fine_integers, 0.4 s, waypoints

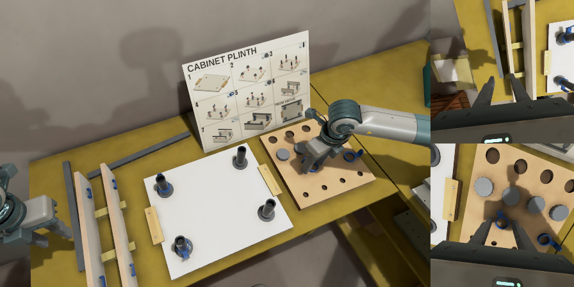R 508 -334 38, 0 0 -100, 15 -99 0, 58. L 532 422 169, 0 0 -100, 0 -100 0, 44. Base. Camera 245 114 817, 50 -19 -84, -37 -93 -1
50836,-33444,3816,31307,2313,0,5760,53173,42197,16868,-31413,-19,-48,4424,0,0,0

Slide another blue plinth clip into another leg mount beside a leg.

50798,-33492,3700,31302,2312,-1,1859,53160,42204,16871,-31420,-19,-46,4424,7,4,1
